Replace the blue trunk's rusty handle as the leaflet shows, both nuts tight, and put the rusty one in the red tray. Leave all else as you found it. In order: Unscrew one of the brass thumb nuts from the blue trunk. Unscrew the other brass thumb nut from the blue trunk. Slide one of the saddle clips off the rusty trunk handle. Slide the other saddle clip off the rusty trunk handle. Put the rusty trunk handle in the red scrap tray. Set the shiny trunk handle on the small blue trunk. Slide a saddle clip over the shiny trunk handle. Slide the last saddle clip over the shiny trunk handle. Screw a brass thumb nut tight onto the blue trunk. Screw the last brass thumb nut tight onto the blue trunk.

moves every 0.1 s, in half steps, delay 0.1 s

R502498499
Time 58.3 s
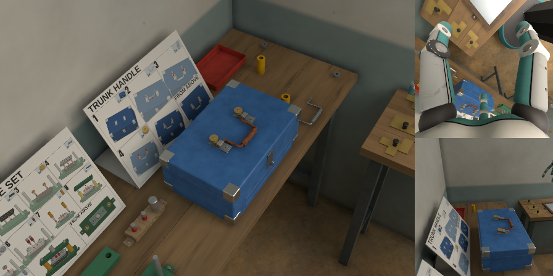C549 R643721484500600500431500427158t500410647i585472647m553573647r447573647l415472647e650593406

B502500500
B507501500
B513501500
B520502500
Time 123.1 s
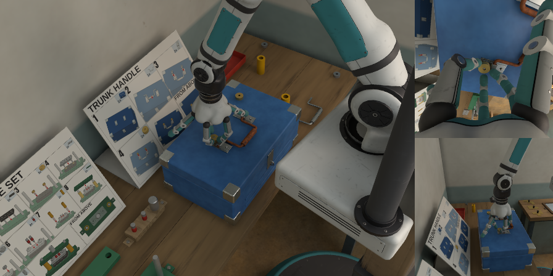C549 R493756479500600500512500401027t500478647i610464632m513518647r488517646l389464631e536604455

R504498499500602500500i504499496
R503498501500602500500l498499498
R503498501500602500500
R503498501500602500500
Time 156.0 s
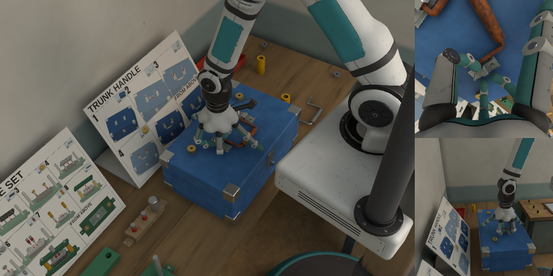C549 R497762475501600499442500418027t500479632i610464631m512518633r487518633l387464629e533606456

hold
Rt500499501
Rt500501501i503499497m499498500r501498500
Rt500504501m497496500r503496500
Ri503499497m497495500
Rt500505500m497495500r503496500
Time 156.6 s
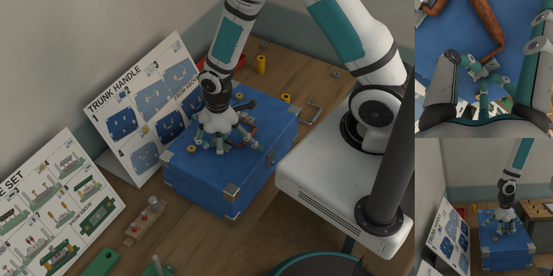C549 R497761475500600500442500418020t500482633i610464632m510515633r489515633l387464629e533606456

Rt500505500m497495500r503496500
Rt500499500m500499499r503496500
Rt500501499m499498498r500499499
Rt500503497i501500499m498497496r501498497l503501502
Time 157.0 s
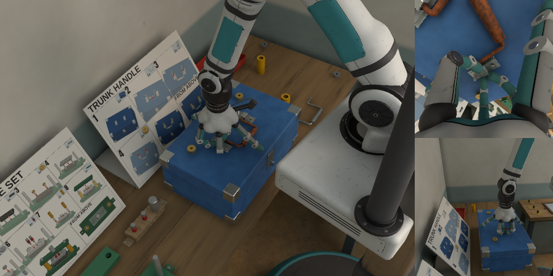C549 R497761475500600500442500418017t500482633i610464632m510513633r491513633l387464629e533606456

Rt500505497i498501502m497497498l506502505
Ri496501503l506502505
Ri496501503l506502505
Ri496501503m498497498l506502505
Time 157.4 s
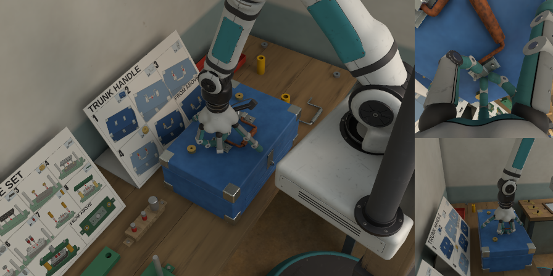C549 R497761475500600499442500418016t500483632i606465635m509513633r491513632l393466634e533606456

Ri495502504l506502505
Ri501500499l499499499
Rm499498499l499499499
Ri501499499
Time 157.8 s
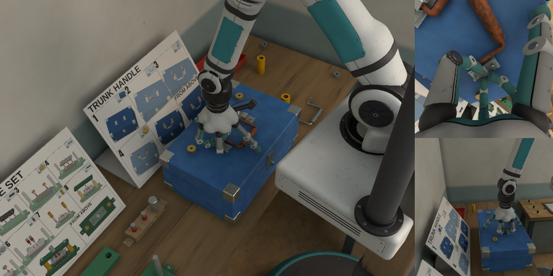C549 R497761475500600499442500418016t500483632i605466636m509513633r491513632l396466636e533606456

Ri501499499l499500499
Ri501499499l499500499
hold
Rl499500499
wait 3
R503488501
R503476501
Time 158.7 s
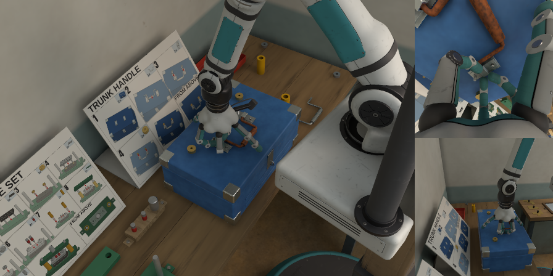C549 R497761475501600499442500418017t500483632i606465634m509513633r491513632l394466635e534605456

R504468499
R502468496
R494474480
R484482463
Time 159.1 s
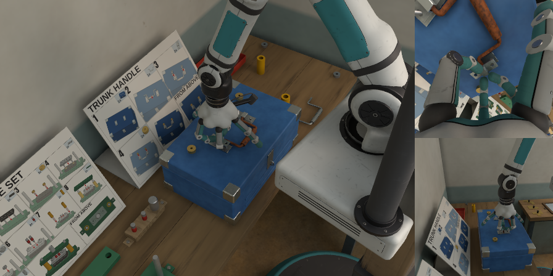C549 R496755475500600500442500418017t500484632i606465634m510513633r490513632l394466635e538601452

R474496445
R471510437
R480526453
R493536476
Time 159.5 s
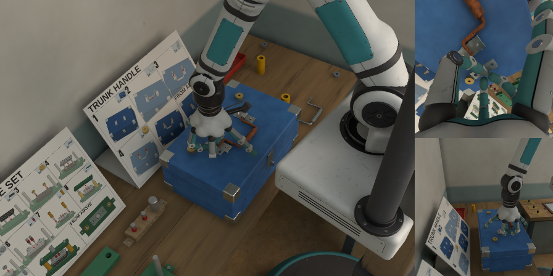C549 R491756463501600500442500418017t500484632i606465634m509513633r490513632l394466635e533603447

R500534493
R502524499
R503512501
hold
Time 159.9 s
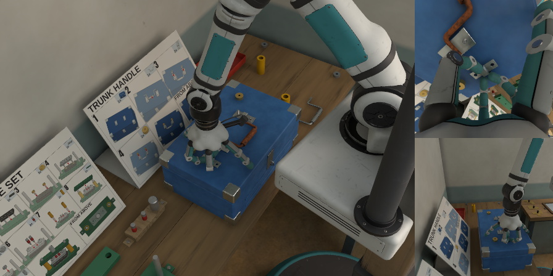C549 R490762461501600499442500418017t500484632i606465634m509513633r490513632l394466635e529606448

hold
Rt500502499i501500499m499499499r501499499l499500499
Rt500500501i500499500m500499500r501500500l499500500
Rt500499500i500500501m500501500r500501500l500500501
Rm501501500r499501500l501500501
Rt500498500i499501501m501502500
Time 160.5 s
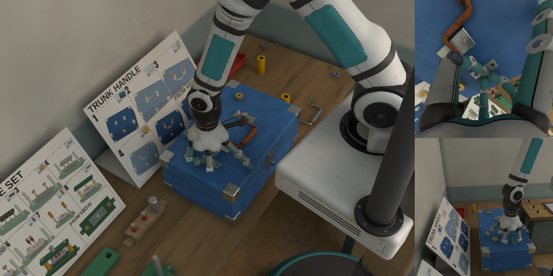C549 R490762461500600499442500418017t500483632i608464634m510514633r491514632l393466634e528606448

Rt500498500i502500498r498502500l499500499
Rt500495500i503499497m503504500r497503500l500500499
Ri506498495l498499498
Rt500497500i507498494r498502500l496498497
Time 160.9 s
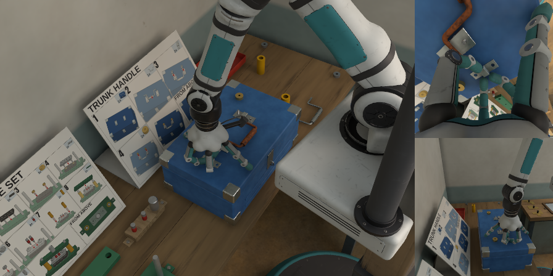C549 R490763461500600499442500418024t500480632i605466636m511516633r488516632l394466635e528606448

Rm501501500l495498496
Rr500501501l495499496
Ri502499498
hold
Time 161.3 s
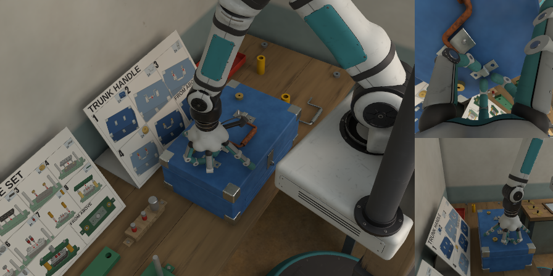C549 R490763461500600499442500418028t500478632i612463630m513518633r487518633l390465632e528606448

Ri501500499l498499498
hold
R503492501l496498496
R503480501i502499498
R504472499
R503468501i502499498
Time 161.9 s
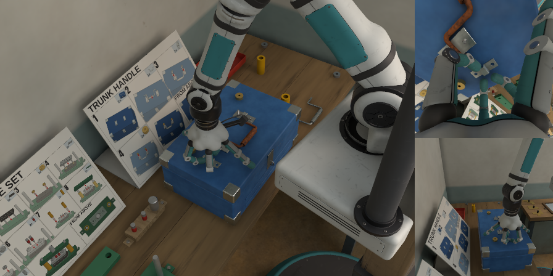C549 R490760461500600499442500418028t500478632i611464631m513518633r487518633l388464630e531604447

R512470514
R526478538l499500499
R541486559
R550494575
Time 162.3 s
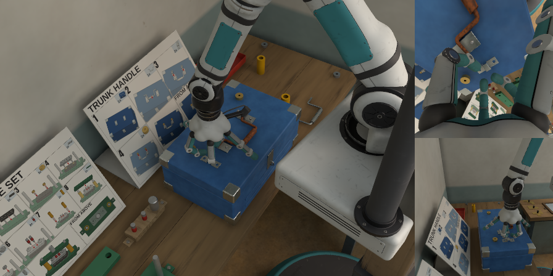C549 R493755467500600499442500418028t500478632i613463629m513518633r487518633l388464630e537601450

R555498583
R556498585
R556498581
R554498577
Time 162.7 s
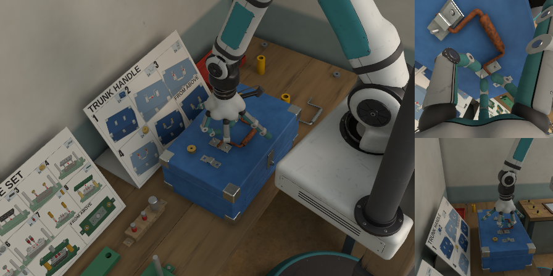C549 R504754485500600499442499418028t500478632i613463629m513518633r487518633l389464631e543601459

R548500569
R538500559
R530500543
R521504527
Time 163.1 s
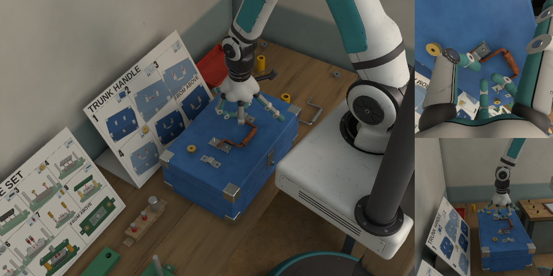C549 R513755499500600499442499418028t500478632i613463629m513518633r487518633l389464631e547602466

R512506514
R505502507
hold
hold
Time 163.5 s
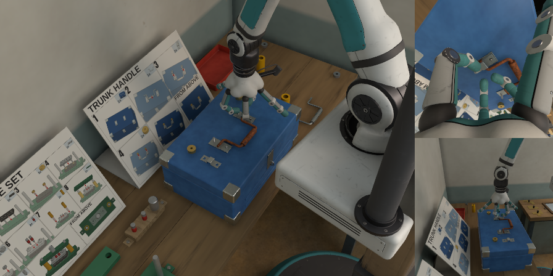C549 R515756502500600499442500418028t500478632i613463629m513518633r487518633l389464631e547602468

hold
hold
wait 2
R503512501501498502500
R503526501
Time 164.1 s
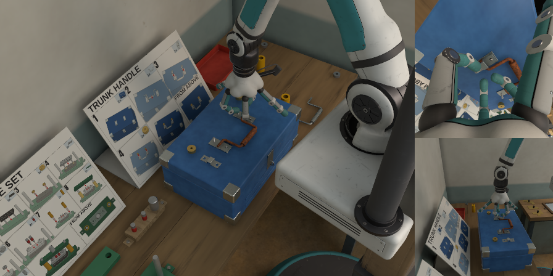C549 R515756502500600500443500418028t500478632i613463629m513518633r487518633l389464631e547603468

R502528499
R502522499
R503512498
hold
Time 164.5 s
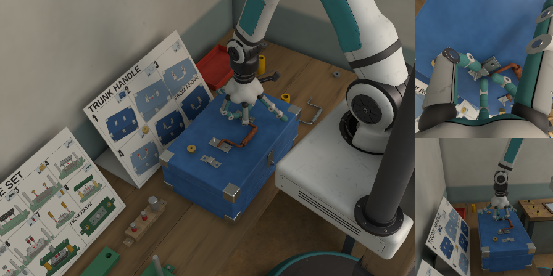C549 R515762502500600500443500418028t500478632i613463629m513518632r487518633l389464631e544606471

hold
Rt500503500m498497500r502497499
Rt500505500m497496500r503496499
Rr503496500
Rt500505500m497496500r503496500
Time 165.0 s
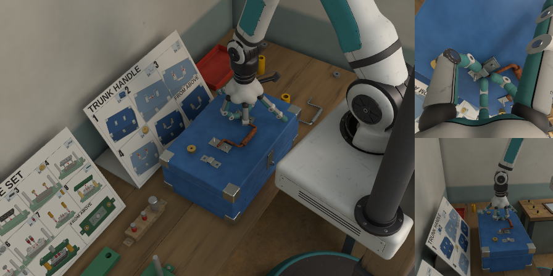C549 R515762502500600500443500418021t500481632i613463629m511515632r489515632l389464631e544606471

Rt500505500m497496500r503496500
Rt500500499m500499500r500499500
Rt500502498i499501501m499498498r501498498l499500499
Rt500503497i496502504m498497497r502498497l502501502
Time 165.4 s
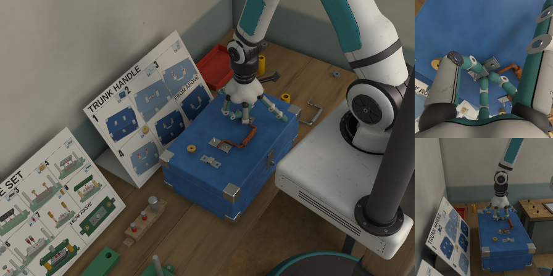C549 R515761502500600500443500418017t500483632i613463629m510513633r490513633l389464631e544606471

R503500501t500503498i494502505l504501504
Ri494502505r502498498l505501504
Ri494502505l505501504
Ri494502505
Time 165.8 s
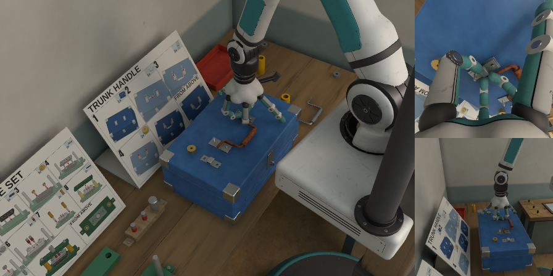C549 R515761502500600500443500418017t500483632i606466635m510513632r491513632l394465635e544606471

Ri494502504l504501503
Ri501499499l498500499
Ri501499499l498500499
Ri501499499l498500499
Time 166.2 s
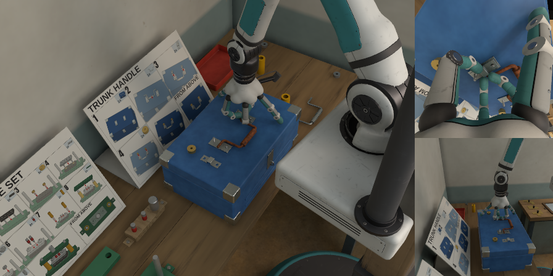C549 R515761502500600500443500418017t500483632i604466637m510513632r491513632l394466635e544606471

Ri502500499l499499499
Rl499499499
Rm499498499
Ri501499499
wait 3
R503488501
R503476501
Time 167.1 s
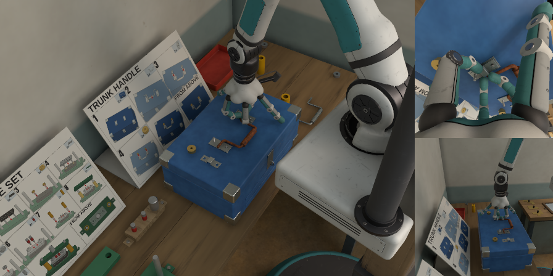C549 R515761502500600500443500418017t500483632i605465636m510513632r491513632l393465634e544605470

R503468501l498500499
R506468501
R517474515
R533482530
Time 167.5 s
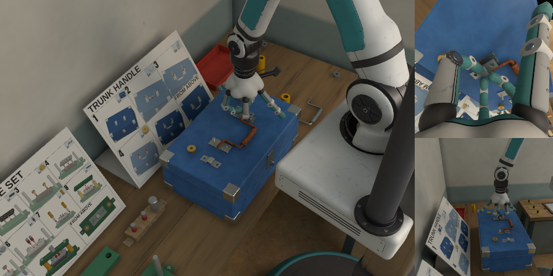C549 R516755502500600500443500418017t500483632i605465636m510513633r491513632l392465634e548602467

R546496546
R551510550
R538526537
R521536520
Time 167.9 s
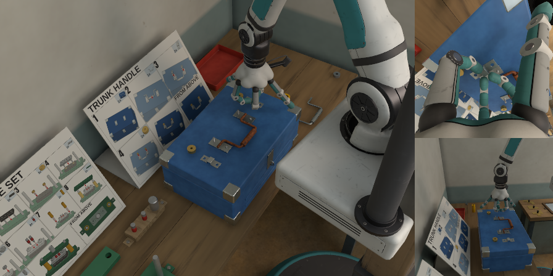C549 R525756512499600500443499418017t500483632i605465636m510513633r491513632l393465634e552604474

R509534506
R504524499
R502512499
hold
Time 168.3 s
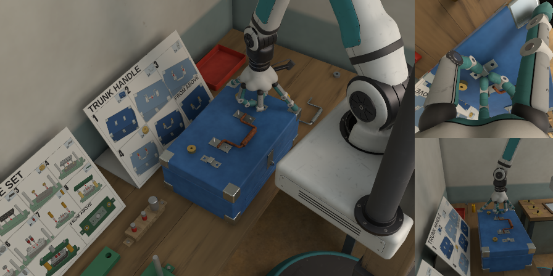C549 R526762513500600500443500418017t500483632i605465636m510513633r491513632l393465634e550607478

R502500499
hold
Rt500502499i501500499r501498499
Rt500501500m500499500r500499500l499500500
Rt500499500i501500500m500501500r500501500
Rm501501500
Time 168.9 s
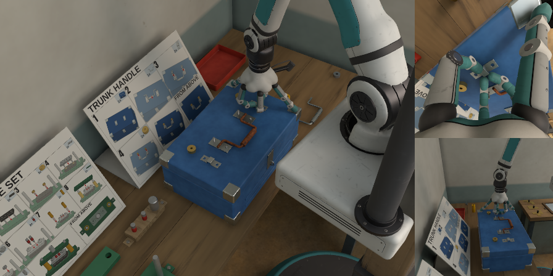C549 R526762513500600500443500418017t500483632i603466637m510513633r491513632l393466634e550607478

Rt500498500r499501500l500500501
Rt500498500m501502500r499502500l502500502
Rt500496500i499500501m502503500r497503500l501500501
Ri504499497m502503500r497503500l498499498
